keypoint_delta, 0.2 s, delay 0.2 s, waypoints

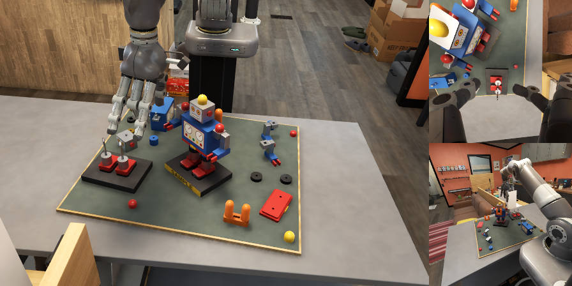R -138 468 745, 0 100 0, -30 0 -95, 65, tips 0 -55 176, 30 121 160, 0 34 162, -30 124 157. Base. Camera 752, 3 60 80, 100 -5 0

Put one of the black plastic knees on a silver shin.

R595516454496500482506499516t500518482i500504496m500499498r500500500 B500500500
